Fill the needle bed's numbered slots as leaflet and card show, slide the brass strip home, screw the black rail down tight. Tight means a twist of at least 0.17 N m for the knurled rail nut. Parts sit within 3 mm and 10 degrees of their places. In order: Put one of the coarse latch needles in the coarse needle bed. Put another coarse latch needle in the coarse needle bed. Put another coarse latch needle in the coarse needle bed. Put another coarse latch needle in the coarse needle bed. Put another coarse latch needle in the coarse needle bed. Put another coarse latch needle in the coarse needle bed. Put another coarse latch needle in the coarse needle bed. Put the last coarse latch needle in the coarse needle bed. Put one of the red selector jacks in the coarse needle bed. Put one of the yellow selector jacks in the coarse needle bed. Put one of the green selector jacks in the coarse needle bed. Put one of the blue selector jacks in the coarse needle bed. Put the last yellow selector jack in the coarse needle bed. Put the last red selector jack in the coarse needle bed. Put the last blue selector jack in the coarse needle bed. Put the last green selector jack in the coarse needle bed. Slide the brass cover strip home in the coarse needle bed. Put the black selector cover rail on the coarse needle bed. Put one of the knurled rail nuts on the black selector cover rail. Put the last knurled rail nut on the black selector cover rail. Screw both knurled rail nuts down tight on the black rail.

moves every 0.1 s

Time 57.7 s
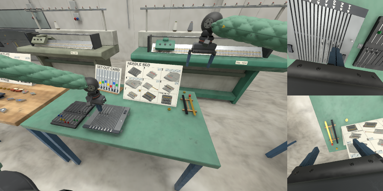C537 R582555400500600500402500518110e662520303 L426626372499600504402499519001e334507306 E512537

L554504487
L540508490
L520510495
L507509497
L501504498
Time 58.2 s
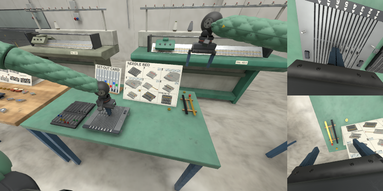C537 R582555400500600500402500518110e661519303 L440631368500600504402499519001e347501320 E512537

hold
L500498499500500499500
hold
hold
L501501500
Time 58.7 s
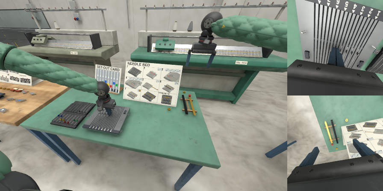C537 R582555400500600500402500518110e662519303 L440631369501600504402500519001e347502320 E512537

L501502501
L501503501
L500502499
L500502498
L500501499
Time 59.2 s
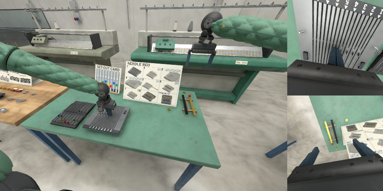C537 R582555400500600500402500518110e662519303 L440633369501600504402500519001e347503321 E512537

L501501499498500501500
L501501499496500501500
hold
hold
hold
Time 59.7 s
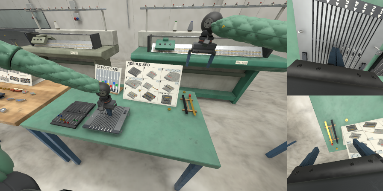C537 R582555400500600500402500518110e662519303 L440634369500600500402500519001e349503322 E512537

hold
L501498499500500501511
L501498499
hold
hold
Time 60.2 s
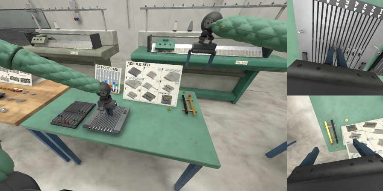C537 R582555400500600500402500518110e662519303 L440634369500600500402500519012e350502323 E512537

L500494499
L499486499
L489482501e489502490
L472485504
L456491507500499500500
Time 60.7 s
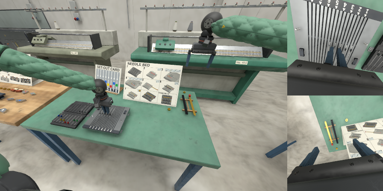C537 R582555400500600500402500518110e661519303 L432628371500600500402500519012e343503316 E512537

L448495510
L446498510
L446499511
L446498510
L446497510
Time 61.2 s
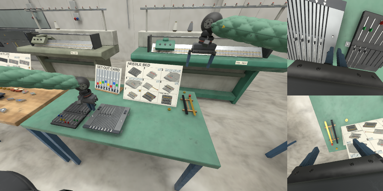C537 R582555400500600500402500518110e662520303 L404628376501600500402501519012e326516296 E512537

L446498510e478530471
L445498510e480532472
L447502509e485530478
L452508508e491521486
L464514504e498508497
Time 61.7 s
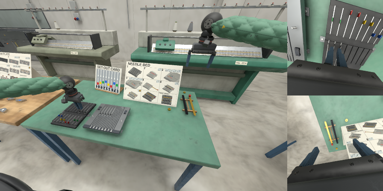C537 R582555400500600500402500518110e663520304 L379631382501600500402501519012e316536279 E512537

L480514501e502497505
L493509499501499501500e504492509
L498504497e504493509
Le504492508
hold
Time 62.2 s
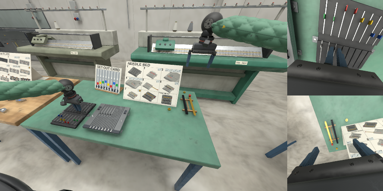C537 R582555400500600500402500518110e662520303 L376635382500600500402500518012e315537278 E512537

hold
L499501497
L499506497
L499507497
L499505497500500500488
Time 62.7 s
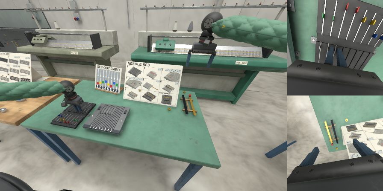C537 R582555400500600500402500518110e662520303 L376638382500600500402500518012e315537279 E512537

hold
hold
hold
L499496497
L499488497
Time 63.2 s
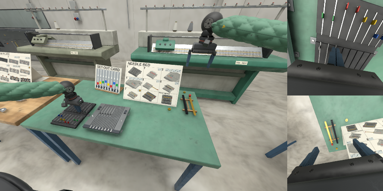C537 R582555400500600500402500518110e662520303 L376639382500600500402500518001e315537280 E512537

L501479496
L510469494e502488502
L522466492e505481508
L539475489e513469523
L553488486501500500500
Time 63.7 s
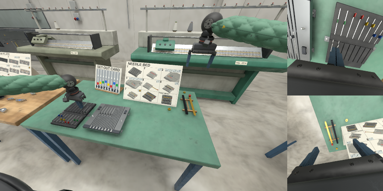C537 R582555400500600500402500518110e663520304 L388626380500600501402500518001e316532280 E512537

L561496485501501500500
L565498485
L567499484501500499500
L566499484
L566498484502501499500
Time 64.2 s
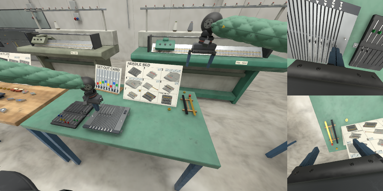C537 R582555400500600500402500518110e662520303 L421626373500600503402499518001e331511301 E512537

L565498485
L558502486
L549506488e540489543
L532509492
L515511495501500499500
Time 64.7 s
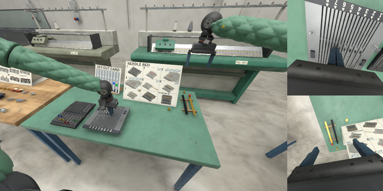C537 R582555400500600500402500518110e661519303 L444629368499600504402499519001e349501322 E512537

L504508498
hold
L500499499500500499500
hold
hold
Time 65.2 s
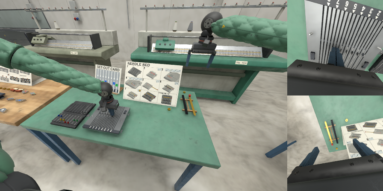C537 R582555400500600500402500518110e662519303 L445631368501600504402500519001e350502324 E512537

L500500500
L500502500
L500502500
L500502499
L500501499
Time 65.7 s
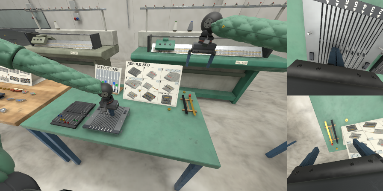C537 R582555400500600500402500518110e662519303 L445633368501600504402500519001e351502324 E512537

L501502498499500500500
L501501499498500500500
L501501499496500501500
hold
hold
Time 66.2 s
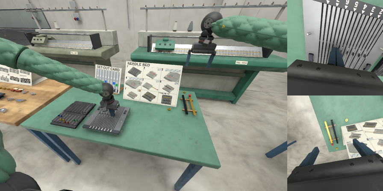C537 R582555400500600500402500518110e662519303 L445634368500600500402500519001e352502326 E512537

hold
hold
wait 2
L500499500
L500500500
hold
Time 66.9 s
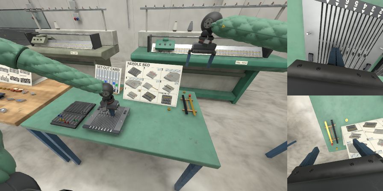C537 R582555400500600500402500518110e662519303 L445634368500600500402500519001e352503326 E512537

hold
L500499499500500500511
hold
hold
hold
L501495498
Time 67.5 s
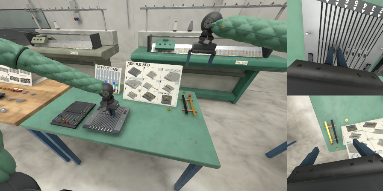C537 R582555400500600500402500518110e662519303 L445634368500600500402501519012e352503326 E512537

L500487498
L493482500
L475483505
L459489508
L449494509
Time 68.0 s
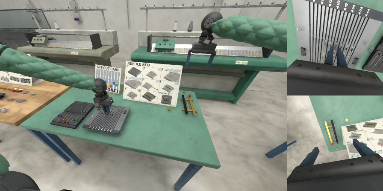C537 R582555400500600500402500518110e661519303 L432628371501600500402501519012e343503316 E512537

L447498509500499501500
L447499510e472523472
L447499511
L448498510
L448498510
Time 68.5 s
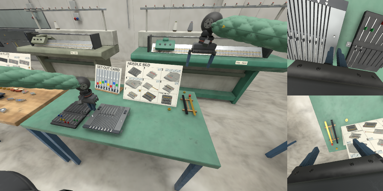C537 R582555400500600500402500518110e662520303 L405628376501600500402501518012e326517296 E512537

L446498510
L448501509
L452507508
L462513506
L478515502
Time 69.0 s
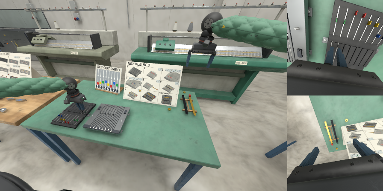C537 R582555400500600500402500518110e663520304 L383633381501600500402501518012e317534282 E512537

L491512500
L498505498
hold
hold
hold
